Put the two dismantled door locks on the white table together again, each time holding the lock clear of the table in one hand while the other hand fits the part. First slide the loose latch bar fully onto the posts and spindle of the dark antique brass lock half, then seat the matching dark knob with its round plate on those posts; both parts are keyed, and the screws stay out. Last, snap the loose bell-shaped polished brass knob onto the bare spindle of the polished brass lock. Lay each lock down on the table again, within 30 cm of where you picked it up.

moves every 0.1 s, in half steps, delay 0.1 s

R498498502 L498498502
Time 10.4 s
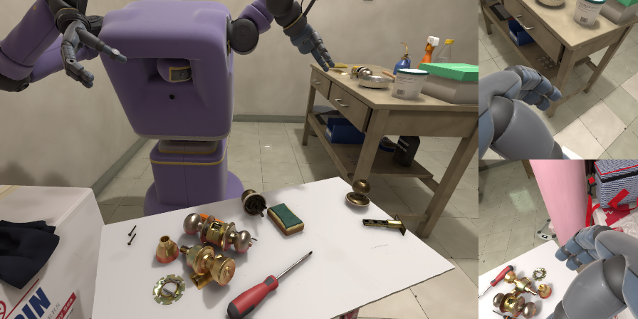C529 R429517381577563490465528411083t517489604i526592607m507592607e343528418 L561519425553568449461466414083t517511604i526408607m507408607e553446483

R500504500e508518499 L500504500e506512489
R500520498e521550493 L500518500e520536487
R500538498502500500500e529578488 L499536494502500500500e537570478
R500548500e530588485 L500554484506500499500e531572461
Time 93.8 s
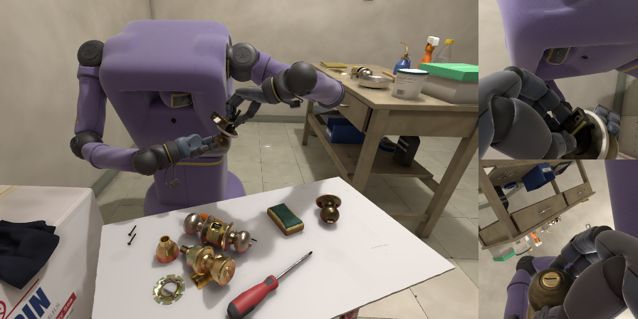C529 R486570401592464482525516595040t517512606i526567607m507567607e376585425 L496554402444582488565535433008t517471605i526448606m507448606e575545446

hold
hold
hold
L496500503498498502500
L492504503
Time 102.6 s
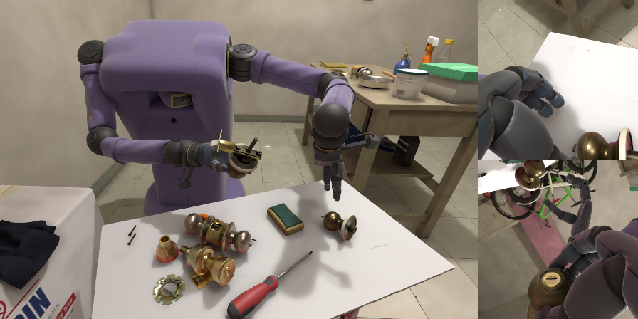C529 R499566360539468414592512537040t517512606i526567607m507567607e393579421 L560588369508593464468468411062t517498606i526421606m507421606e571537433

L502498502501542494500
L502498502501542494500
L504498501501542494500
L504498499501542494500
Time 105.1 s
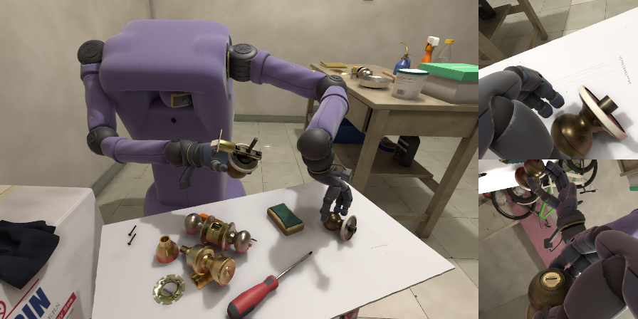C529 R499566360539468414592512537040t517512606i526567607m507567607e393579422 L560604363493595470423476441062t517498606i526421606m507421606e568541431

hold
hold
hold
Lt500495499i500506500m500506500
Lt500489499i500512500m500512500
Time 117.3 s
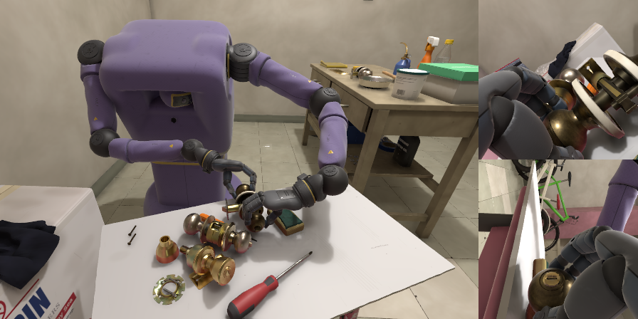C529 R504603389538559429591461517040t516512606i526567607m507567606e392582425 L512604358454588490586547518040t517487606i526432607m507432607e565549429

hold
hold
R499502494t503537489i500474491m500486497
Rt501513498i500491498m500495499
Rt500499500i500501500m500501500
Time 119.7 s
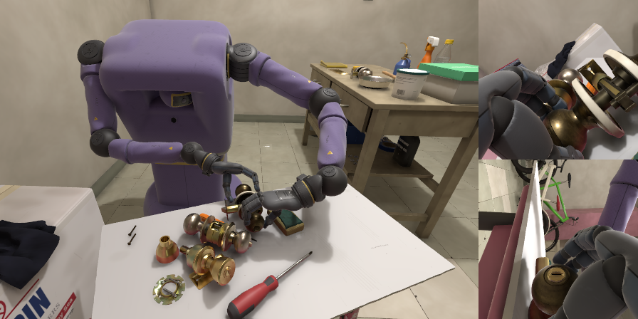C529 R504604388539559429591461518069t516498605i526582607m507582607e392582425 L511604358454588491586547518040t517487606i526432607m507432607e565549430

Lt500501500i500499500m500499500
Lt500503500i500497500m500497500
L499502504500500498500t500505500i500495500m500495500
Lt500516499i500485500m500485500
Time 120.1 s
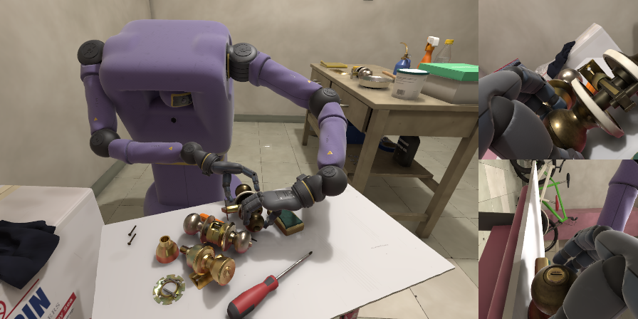C529 R504604388539559429590461517069t516498605i526582607m507582607e392582425 L511604358454588491586547518045t517490605i526429607m507429607e565549430

Lt500512499m500484499
L498496502t500507500i500494500m500490500
R499494504 L500492502t500499500i500502499m500502499
R489482520 L511474504i500505500m500505500
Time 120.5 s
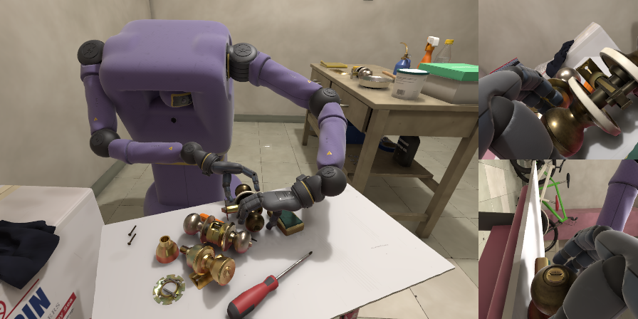C529 R504604388539559429590461518069t516498605i526582607m507582607e392582425 L511605359454588491587547518070t517502605i526416607m507416607e566549430

R479468535 L521452507
R470458545 L521436507500502498500
R464454544501496496500 L513430504497504496500
R449446522502484486500 L473440494494508489500
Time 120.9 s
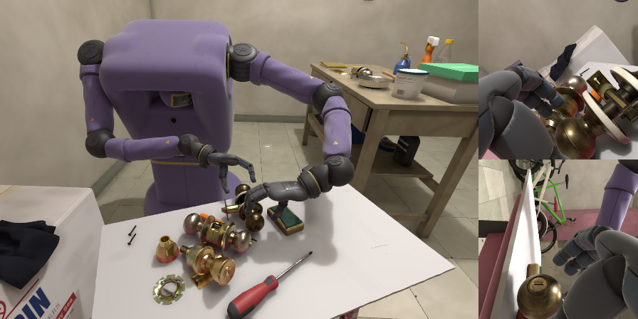C529 R499597396540559429590461518069t516498605i526582607m507582607e385583424 L515595359455589491587546517063t517499605i526421607m507421607e569543433

R435440495503472477500 L429452486489512481500e485472464
R426438476502466471500 L402462480487516478500e470476448
R425438470503462467500 L400464480486516476500
R424440467503462467500 L398468480486516476500
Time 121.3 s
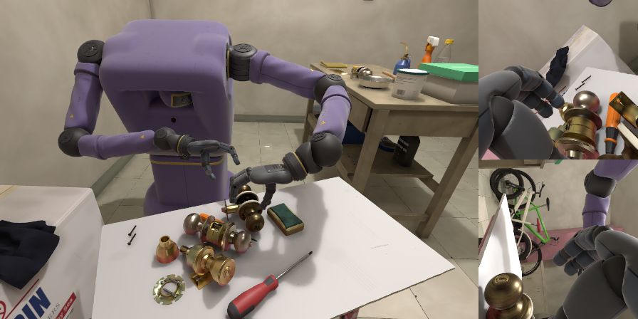C529 R484583394567549444573443537069t516498605i526582607m507582607e364575417 L498584355468594487595532503063t517499605i526421607m507421607e564537424

R424440465503462467500 L398468480487516478500
R426440466503462467500 L398470480487516478500
R424440467503462467500 L400470478487516478500
R427440468503462467500 L402474478487516478500
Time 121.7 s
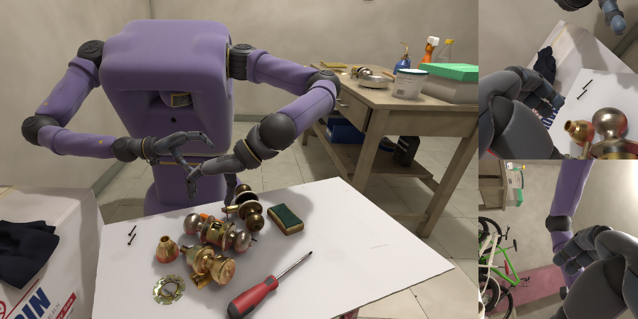C529 R468570386589531467545428553069t516498605i526582607m507582607e351564413 L476579350482596480598516489063t517499605i526421607m507421607e552532410

R427440468503460467500 L406484479487516478500
R429442468503460467500 L433508482492510485500
R431442468503462467500 L463530485495504493500
R435442469504462469500 L487526492498502498500
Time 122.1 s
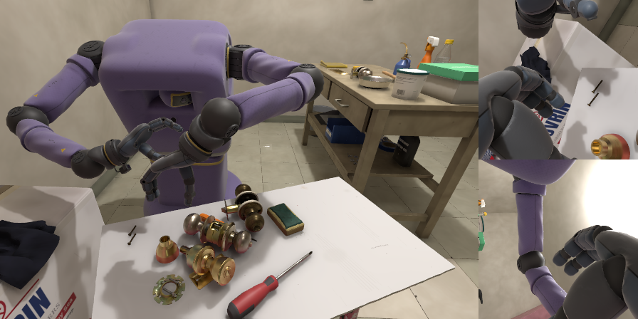C529 R454559380599511491514420558069t516498605i526582607m507582607e351558410 L462579346492597476598503481063t517499605i526421607m507421607e538530401

R437444471504464469500
R448456477502470475500
R463468485501478482500
R483480494
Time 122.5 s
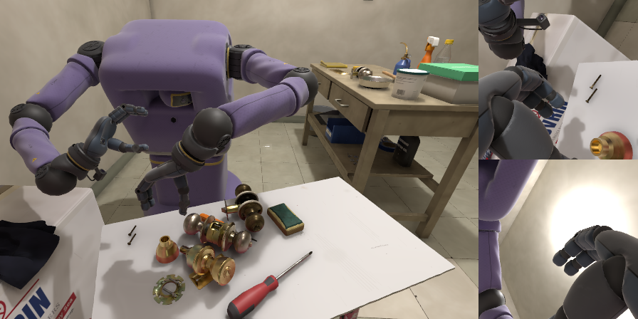C529 R441548374598490517482419556069t516498605i526582607m507582607e358556407 L461582345492596475598503480063t517499605i526421607m507421607e537530401

hold
hold
R501498504
hold
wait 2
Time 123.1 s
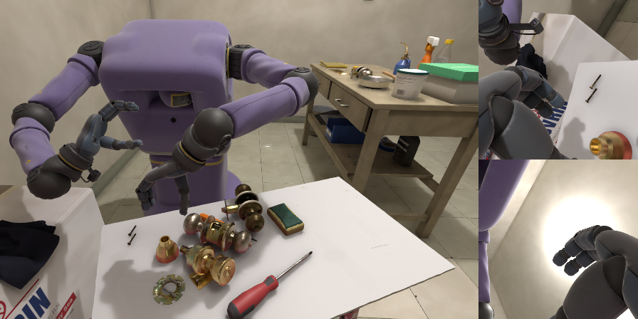C529 R441547374598489518481419556069t516498605i526582607m507582607e358556407 L461582345492596475598503480063t517499605i526421607m507421607e538531401

R501498504
L500498502
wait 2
R500496502
L498510500t500494500i500511500m500511500
L495534495
L494556489t500494500i500506500m500506500
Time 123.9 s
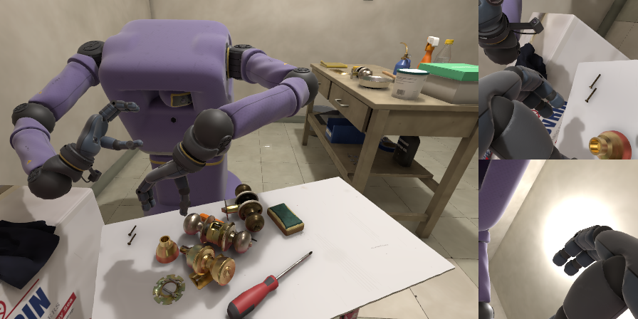C529 R441547374598489518481419556069t516498605i526582607m507582607e358556407 L461585344492596475598503480052t517495605i526428607m507428607e537533400

L494564487t500494500i500504500m500504500
L494562487500500500500t500495500
L494552489t500495500
L495532493t500492500i500506499m500503499
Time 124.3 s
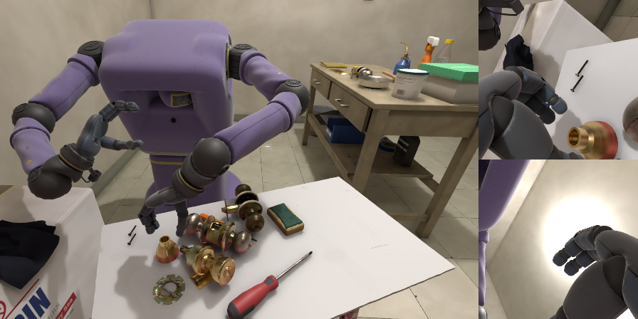C529 R441547374598489518481419556069t516498605i526582607m507582607e358556407 L460598341492597475598503480043t517490605i526431607m507431607e531540399

L498512498t500498500i500501500m500501500
hold
Li500498500m500498500
hold
Lt500489500i500512500m500512500
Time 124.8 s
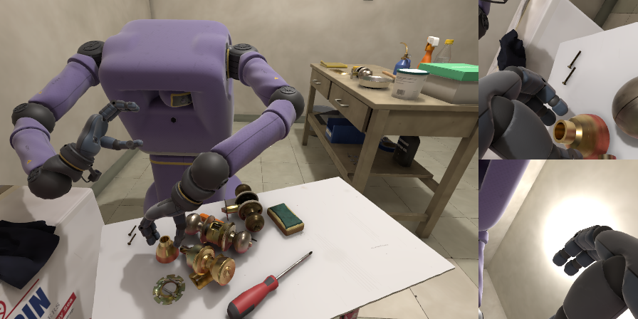C529 R441547374598489518481419556069t516498605i526582607m507582607e358556407 L460601341492597475598503480040t517487605i526432606m507432606e530542399

Lt500488500i500512500m500512500
Lt500488500i500512500m500512500
Lt500491500
Lt500501500i500501500m500501500
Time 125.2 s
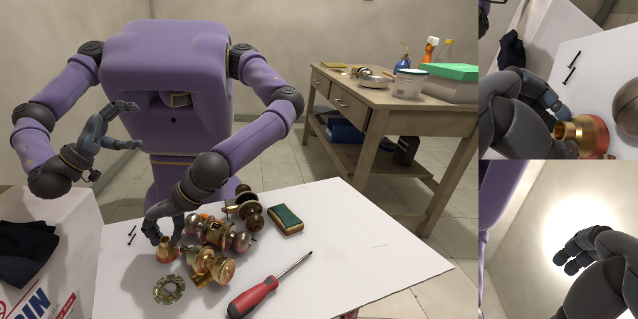C529 R441547374598489518481419556069t516498605i526582607m507582607e358556407 L460601340492597475598503480018t516477606i526444607m507444607e530541399

Lt502485495i500511495m500506497
Lt504469486i500522489m500512495
Lt506459477i500528483m500516493
L496482503t507461478i500528483
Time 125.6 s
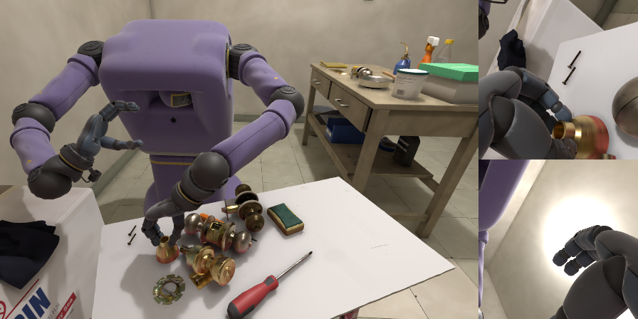C529 R441547374598489518481419556069t516498605i526582607m507582607e358556407 L460601341492597475598503480014t515474605i526445606m507445606e530541399

L492460501t507465482i500527485
L490436503498500502500t506472487i500523489m500513495
L491424509497500507500t506474489i500521490m500512496
L495424519496502517500t506473488
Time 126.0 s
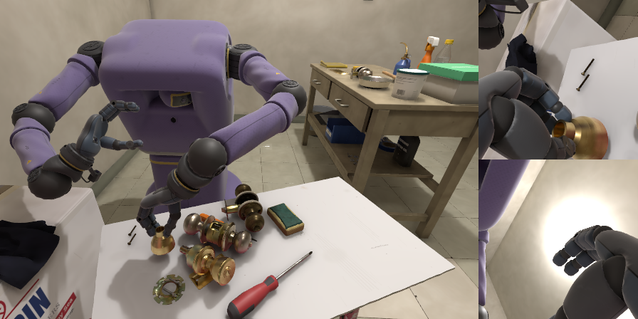C529 R441547374598489518480419556069t516498605i526582607m507582607e358556407 L458590341490596474598505480014t515475605i526445606m507445606e532536399

L503434532492504531500
L512446541490504540500t506471487i500522489m500513495
L517452544490502542500t506473489i500521490m500512496
L515454544490504544500t506474490i500520491m500511496
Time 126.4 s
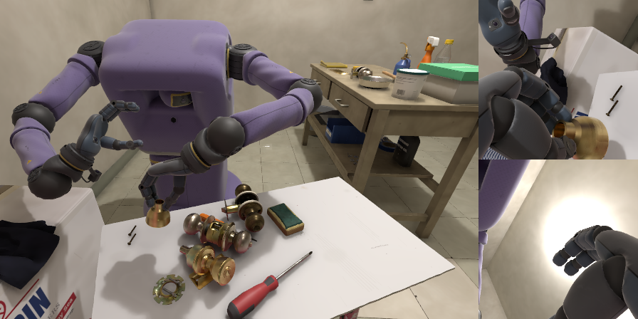C529 R441547374598489518481419556069t516498605i526582607m507582607e358556407 L460576350461586468591533476014t516475605i526445607m507445607e546539407

L515456544490504544500t505476490i500519491
L515456544490504542500t505476491i500517492m500510496
L513456545488504542500t505478492m500509497
L513458545488504544500i500516493
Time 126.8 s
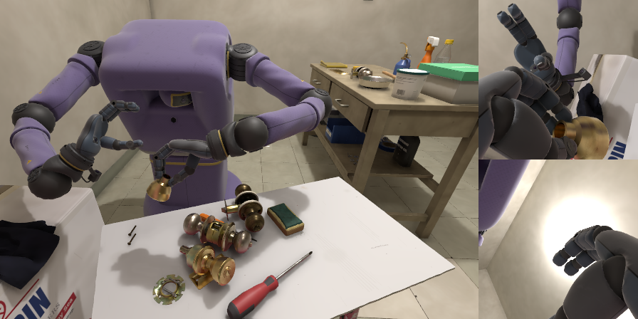C529 R441547374598489518481419556069t516498605i526582607m507582607e358556407 L462568358438569464578555471014t516476605i526446607m507446607e556549418

L513458545488504544500m500508497
L512456543490504542500t505478492i500515493
L512456543490504542500
L512458543488504544500i500516492m500509496
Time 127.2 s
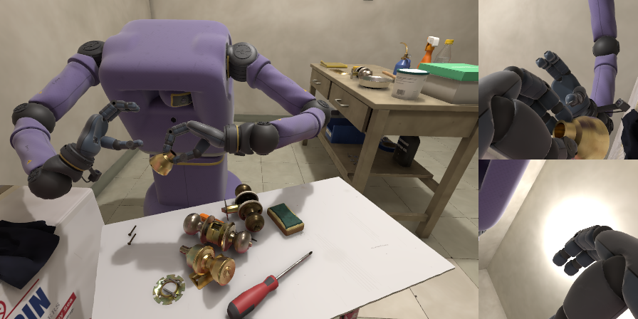C529 R441547374598489518481419556069t516498605i526582607m507582607e358556407 L464558367419543461557574464015t516476605i526445607m507445607e559560429

L510460543488504544500t505477491i500517492
L510460543488504542500t505476491
L510458543488504542500
L509462537491502538500t505475490i500518491m500510496
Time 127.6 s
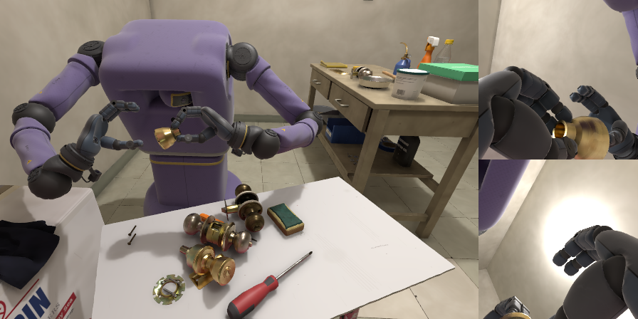C529 R441547374598489518481419556069t516498605i526582607m507582607e358556407 L467549375409512460530585456014t516476605i526446606m507446606e557571438

L506472529494502529500
L503480520495502519500
L501490510
L499496504498500502500
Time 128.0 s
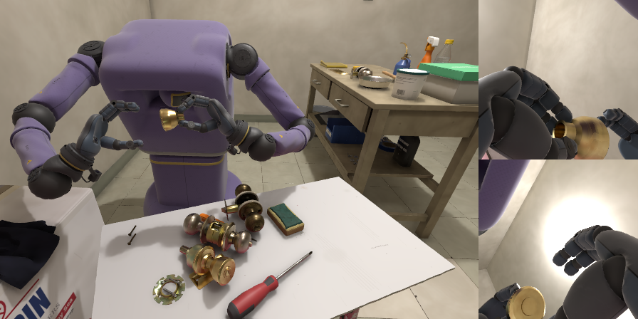C529 R441547374598489518481419556069t516498605i526582607m507582607e359556407 L468544380408496461516587453014t516476605i526446606m507446606e554577442

hold
hold
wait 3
L496498503
hold
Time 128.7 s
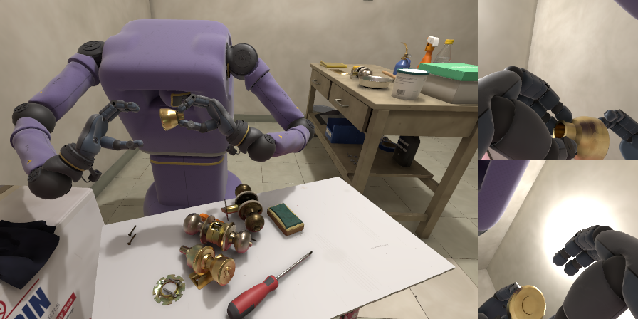C529 R441547374598489518481419556069t516498605i526582607m507582607e359556407 L468545380408496461516587453014t516476605i526446606m507446606e554577442

L498496502
hold
R503496504
R519494507 L500500500500504502500
R538492511 L500502500501508504500
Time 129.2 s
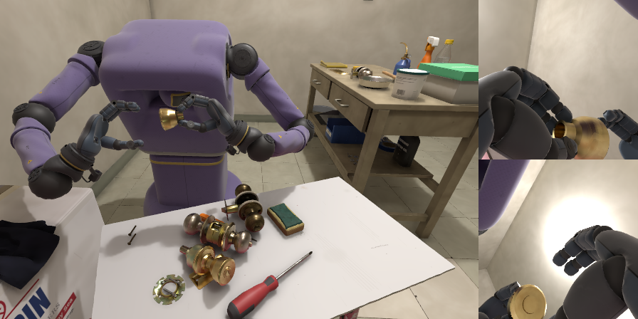C529 R443547375598489518481419556069t516498605i526582607m507582607e359556406 L468545380408496462515587453014t516476605i526446606m507446606e554577441

R550492513 L500502500501508504500
R552490513 L498500500498506502500
R548490511 L498498500498504502500
R540492510
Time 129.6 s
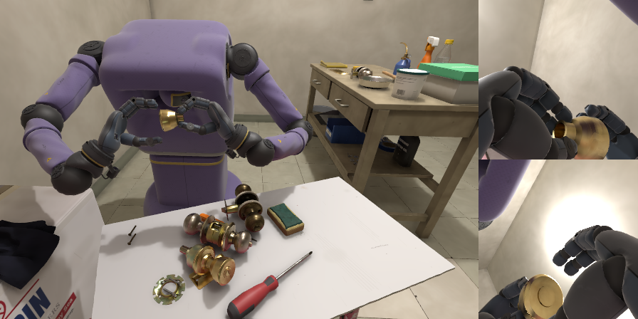C529 R454546377598489518480419556069t516498605i526582607m507582607e366556405 L468545379406493466511587452014t516476605i526446606m507446606e552578440

R523494507
hold
hold
hold
hold
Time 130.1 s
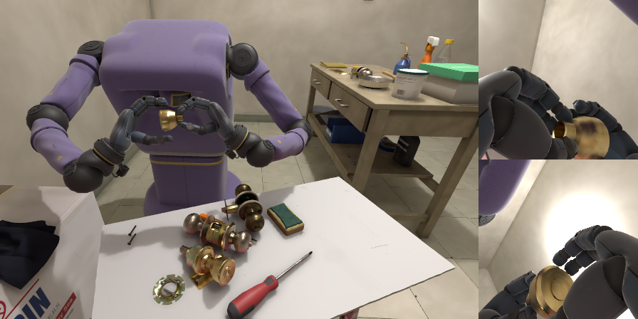C529 R457545377598489518481419556069t516498605i526582607m507582607e369556405 L468545379406493467511587452014t516476605i526446606m507446606e552578439

hold
R496498503
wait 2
R499496504
Lt506475490
Rt500508501i500494500m500494500
Rt500514501i500488500m500488500
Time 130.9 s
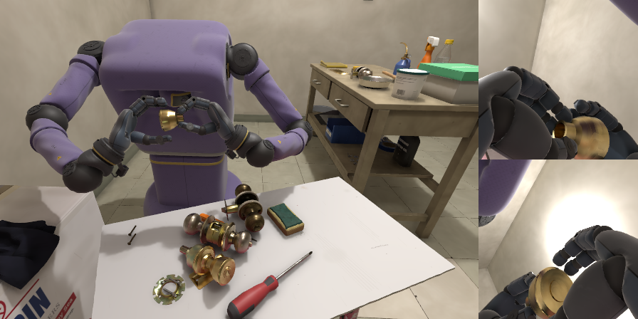C529 R456545377598489518481419556067t516499605i526581607m507581607e368557405 L468545379406493466511587452014t516476605i526446606m507446606e552578440

hold
Rt500511500i500488500m500488500
Rt500509500i500488500m500488500
Rt500496500i500488500m500491500
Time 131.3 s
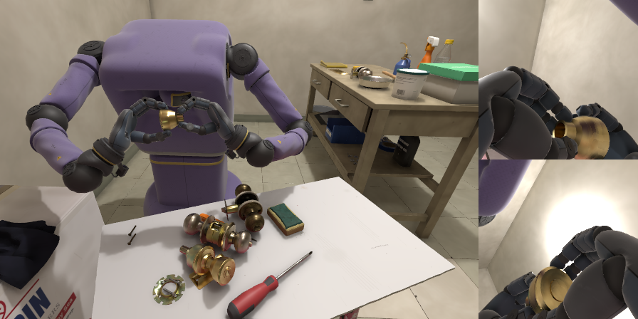C529 R456545377598489518481419556044t516510606i526570607m507570607e368557405 L468545379406493467511587452014t517476605i526446606m507446606e552578440

Rt501514498i500490497m500495498
Rt503534491i500480493m500490497
R498498500500500500500t505549481i500472487m500487495
Rt505546482m500485495
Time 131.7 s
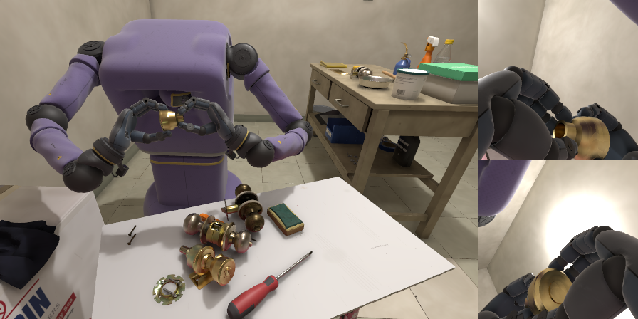C529 R456545377598489518480419556040t517512606i526567607m507567607e369557405 L468546379406493466511587452015t517476605i526446606m507446606e552578440

Rt505547480i500467485m500480494
Ri500466485 L500498502
hold
Lt504480493i500514493m500507497
Lt501493498i500505498m500502499
Lt500501500i500499500m500499500
Lt500503500i500497500m500497500
Lt500505500i500495500m500495500
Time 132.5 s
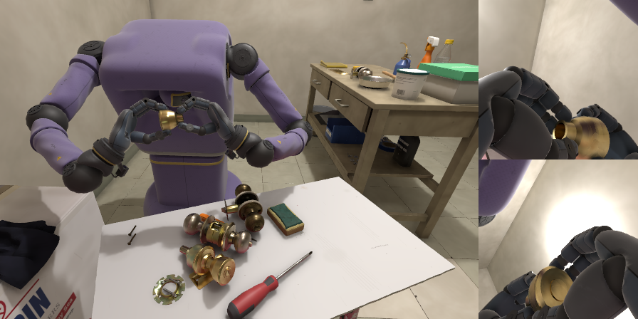C529 R456545377598489518480419556039t517512606i526567607m507567607e369556405 L468546379406493467511587452020t516478605i526443607m507443607e552578440

Lt501516500i500483500m500483500
Lt500514500i500483500m500485500
Lt500510500i500489499
Li500496500m500497500
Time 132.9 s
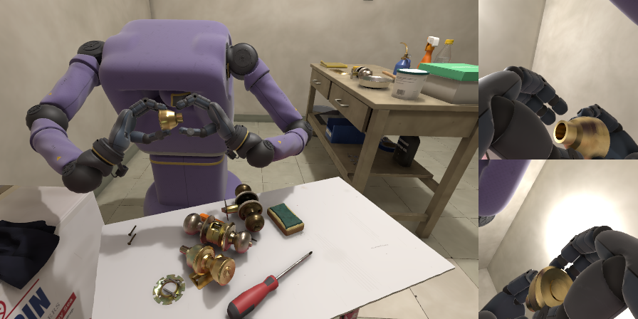C529 R456545377598489518480419556039t517512606i526567607m507567607e368556405 L468546379406493466511587452048t517492605i526428607m507428607e552578440

hold
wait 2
L503496504
L524498511
L545502516502498498500
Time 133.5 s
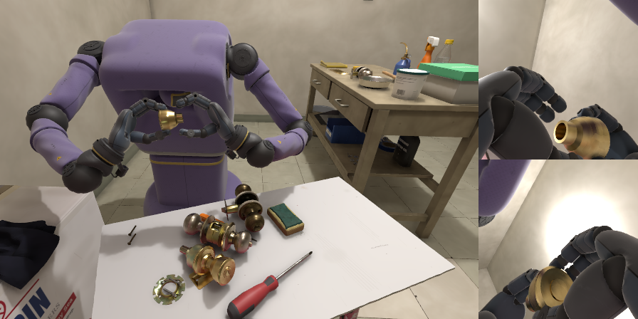C529 R456545377598489518480419556039t517512606i526567607m507567607e369556405 L470546380406493466511587452049t517492605i526428607m507428607e553577441

L547508505511492490500
L539514490519484481500
Rt504546481 L524520472525476474500
L509520462528474472500
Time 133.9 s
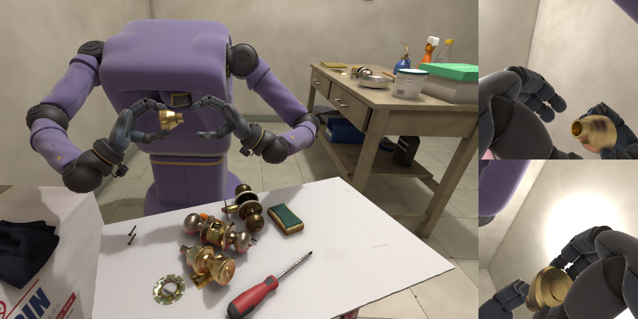C529 R456545377598489518480419556039t517512606i526567607m507567607e368556405 L478549379409506458523590463049t517492605i526428607m507428607e563570448

L500522458530474469500
R499496504 L498520456530472469500
R499494506501508508500 L500520456530472469500
R499492506502516516500 L500520460528474470500
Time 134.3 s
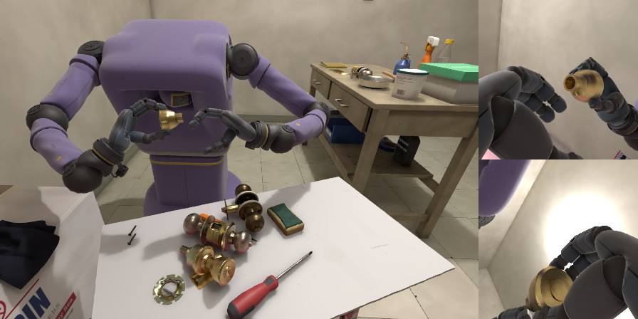C529 R457545377598489517481419556039t517512606i526567607m507567607e366556405 L479555368424536446548587490049t517492605i526428607m507428607e569560445

R497492507501516518500 L499516466523478474500
R499494508500514516500 L498512472519482481500
R499492506502514514500 L499510476518484483500
R499492506502514514500 L499508478516486484500
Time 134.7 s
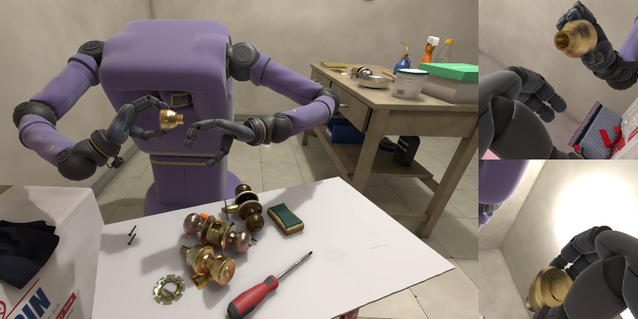C529 R457545378600503504500417555039t517512606i526567607m507567607e357554406 L480560360442560444564576515049t517492605i526428607m507428607e571547439

R499492506502512512500 L499508482512488486500
R499494504501510510500 L498508484512488488500
R499494504501508510500 L498508484512490488500
R499494504499508510500 L498504484510490488500
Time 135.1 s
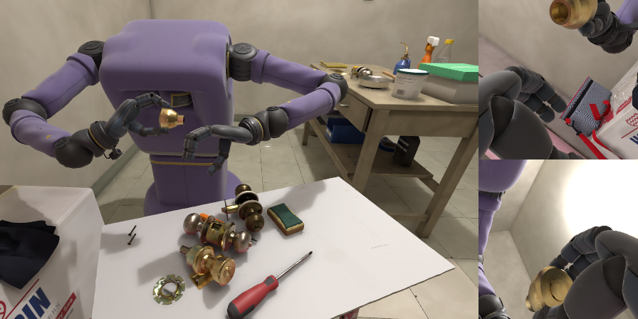C529 R457544378599511497511417554039t517512606i526567607m507567607e352552407 L480563356452569445568569527049t517492605i526428607m507428607e571535433

R499494504500510512500 L497506482512488488500
R499492506502512512500 L497508480514488486500
R499492506502512514500 L499510476516486482500
R499494506502514514500 L500512474517484481500e463428457
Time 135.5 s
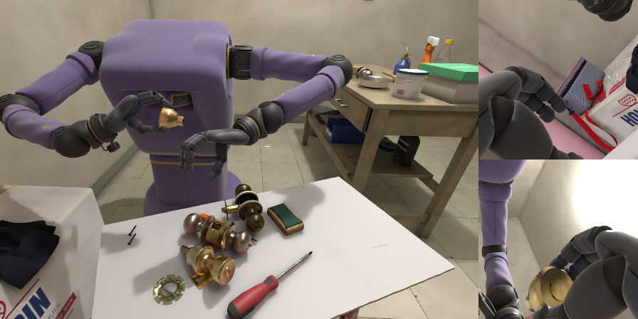C529 R457543379597521488524418552039t517512606i526567607m507567607e347549408 L480566351466579450572557541049t517492605i526428607m507428607e567519426

R499492506503516518500 L499514468521482479500e448424451
R501490508503520522500 L498522462527478474500
R501490508501520522500t503546480 L498518460524476472500
R499492508501518520500 L501516465521478477500
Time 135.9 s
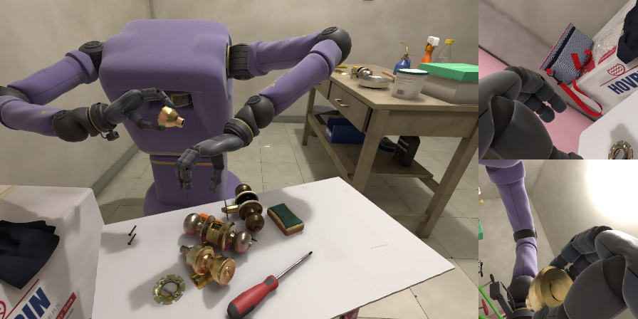C529 R457543380591534477541421546039t517512606i526567607m507567607e341543408 L481570344485590459572538558049t517492605i526428607m507428607e553500415

R501492506502516516500 L502514469517482481500e420450463
R501492506502514514500 L500512472517484481500e428472466
R501494504502510512500 L498516472518484483500e439492466
R501492504499510510500 L498516472516484484500e441500468
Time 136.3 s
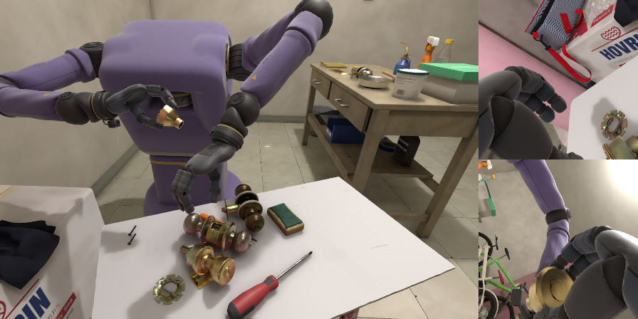C529 R457542380583546467556427539039t516512606i526567607m507567607e339536408 L482575336506596473567516573049t517492605i526428607m507428607e538492409

R501496504499508510500 L500522474516484484500e445508468
R499498504501506508500 L503532477512488488500e463526471
L506544483507494493500e492554473
R500498502 L507538491503496495500e503552479
